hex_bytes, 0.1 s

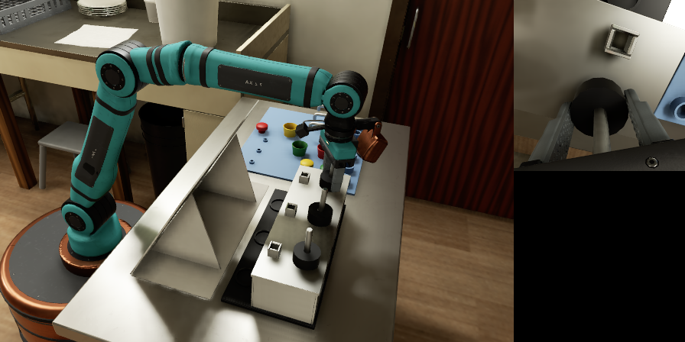R 201 613 829, 0 100 0, -20 0 98, 53. Base. Camera 748, 2 58 81, 100 -3 0

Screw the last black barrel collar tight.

8008008007FF800A8E9BE800800800
